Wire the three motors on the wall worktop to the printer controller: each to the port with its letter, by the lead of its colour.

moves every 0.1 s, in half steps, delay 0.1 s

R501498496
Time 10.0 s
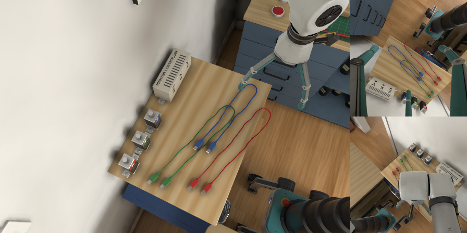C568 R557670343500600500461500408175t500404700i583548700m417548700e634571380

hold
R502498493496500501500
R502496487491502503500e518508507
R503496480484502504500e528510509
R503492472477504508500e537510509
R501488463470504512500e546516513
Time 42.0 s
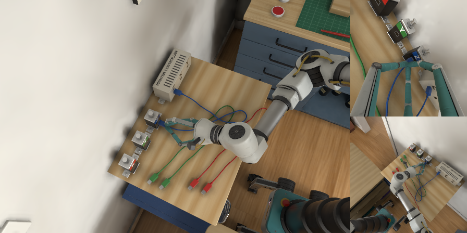C568 R476722333423552536513457589000t500492698i503501697m493502697e598692367

R480496520m508497498
Rt500507498i493497497m510496497
R484498515t500511497i489495495m514494495
Rt500512496i488494494m515494494
hold
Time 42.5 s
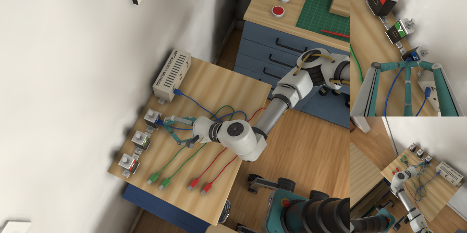C568 R475722333423552536512458590000t500491697i503500696m494501697e598692367

Ri488494495
R486498514i489495495
R490498510t500507498i495498498m509497497
R496498504t500496501i506505501m497504501
R501498499t500489502i514509503m489509503
R510496490501500501500t500488502i513509503m488510503
R519488482501490499500t500488503e513492516
R529476472501478496500t500497501e521478533
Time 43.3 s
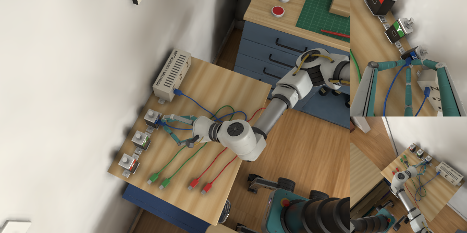C568 R476722333422552536513457590025t500480699i516509699m483510699e599692367

R529468466502468493500t500501500e526466547
R525470459502460493500e526460547
R518474452502456490500
R515478446502454490500
R511482445502454490500
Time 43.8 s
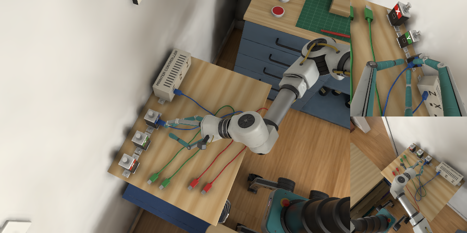C568 R480716324419556516487456589028t500479700i517510699m482511699e603685376

R509486444502454490500
R505490445502454490500e504452533
R504492443502452490500e498448530
R502494445502452490500e493448527
R501496443502454490500e486450522
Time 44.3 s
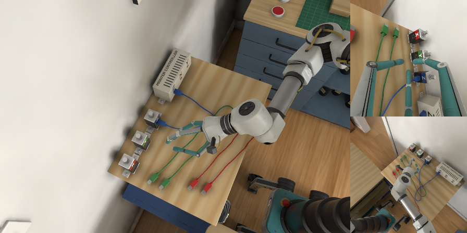C568 R482715311422561489455457578028t500479700i517510699m482511699e603675382

R499498442502454490500e479448518
R497500445502454490500e472444514
R495502446502454490500e467442509
R494506448502454490500e460440505
R492510449502456490500e455440499
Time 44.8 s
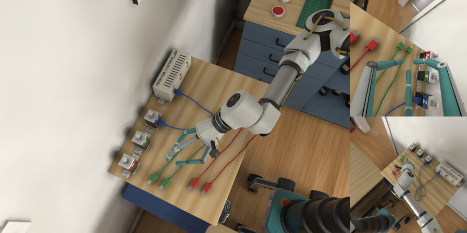C568 R482716298434567465429460558028t500479700i517510699m482511699e596664384

R489514455500460492500
R489516466500466492500
R490516476500474494500
R495510486501484496500
hold
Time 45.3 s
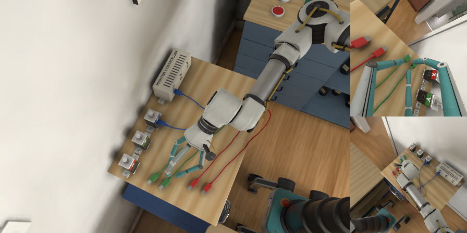C568 R481719289449570450414464537028t500479700i517510699m482511699e588656382

hold
hold
hold
R492500489
R483502480
R476512473
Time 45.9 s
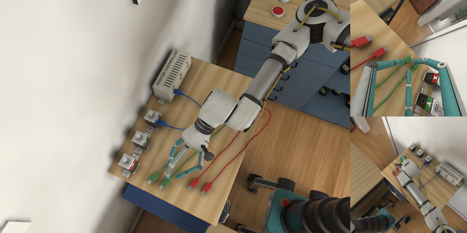C568 R480720288451571449413465535028t500479700i517510699m482511699e586655381

R478520471
R483530477
R490532484
R494530491
R499522496
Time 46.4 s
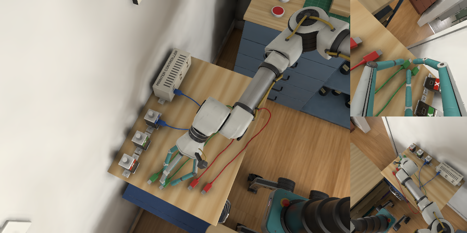C568 R476725284451571449413465535028t500479700i517510699m482511699e582660377

hold
R500504497
hold
Rt500505500i496497500m504498500
hold
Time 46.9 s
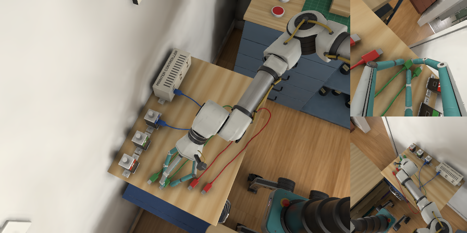C568 R476728284451571449413465535025t500481699i516510700m483510699e582661376

Rt500505500i496497500m504498500
Rt500504500i497498500m504497500
Rt500503499i496498499m504497499
Rt500509496i488493495m513492495
Rt500516493i481489491m521487490
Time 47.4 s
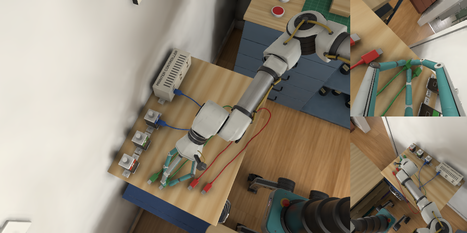C568 R476728284451571449413465535012t500487699i507504698m488509699e582661376

Rt500517493i482490491m522484489
Rt500513495i489494495m518485491
Rt500511497i492496498m515486493
Rt500510497i494497498m513486493
Rt500511497i493497498m515485493
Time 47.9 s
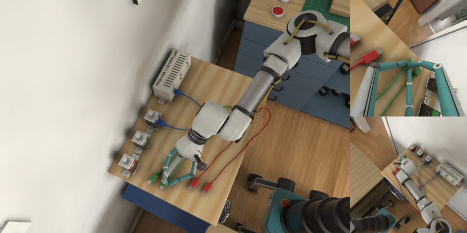C568 R476728284451571449413465535008t500488698i505502696m489509699e582661376

Rt500514495i490496496m517483491
Rt500512496i493497498m514484492
R503492500500504500500t500515494i489495496m518482490
R506478506500510500500t500517494i487494495m520481489e513498510
R514462523500518503500t500514495i491496497m517482491e531500523
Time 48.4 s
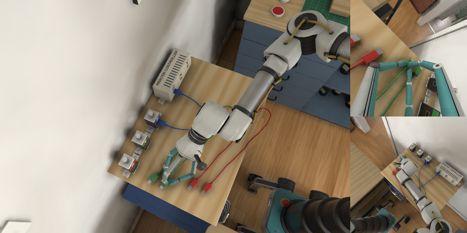C568 R476727284450571450414465537007t500488698i503502696m488509699e583661377

R525448546500528506500t500510496i496499499m513484492e549502533
R537448573500534506500m513483492e574508545
R544452591499538504500t500511496e588510548
R547460605499540504500m513484493e596510547
R548470610499540504500e598508544
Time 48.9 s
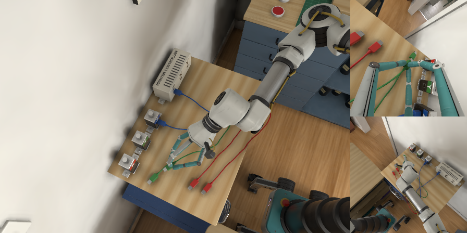C568 R482717301437569464427463557008t500487698i503502696m487508699e598662386

R549478611500538506500i497500499e597504540
R548482612500536506500
R548486612500536506500
R545490612500536506500
R545494612500536506500t500513496i498500500m514483492e590490521
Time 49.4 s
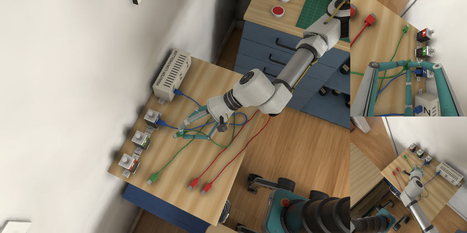C568 R492713327427566482446461575008t500487698i503502696m487508699e618663393

R545498612500536503500
R544500614500536503500t499514495i497499499m515482491
R544504614499536504500m516482491
R541506614500536506500t499515495i496499499
R539510615500538506500m517481490e568486507
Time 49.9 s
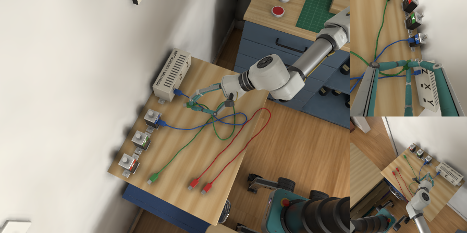C568 R501714354423564502469460586008t500487698i503502696m487507699e635661396

R537512615500538506500t499516494i496498499e554484504
R532516616500540506500t499516494m518480490e548486504
R527520611501540504500t499517494m518480489
R517524601501538504500t499517494
R506524581501534504500t499516494
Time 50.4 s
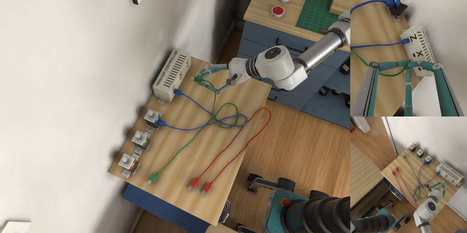C568 R507718380424561524497460591008t500487698i503502696m487507699e644659396

R495522558500528503500
R490514532500520503500
R493508513
R497502503501506501500
Rt499516494i497498499
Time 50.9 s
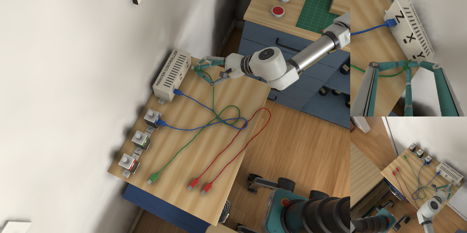C568 R506721389427560534510460591008t500487698i503502696m487507699e642663395

hold
hold
R500498497501500501500
R494498497504500504500t499516495i498499500
R490498498506500506500
R487498501
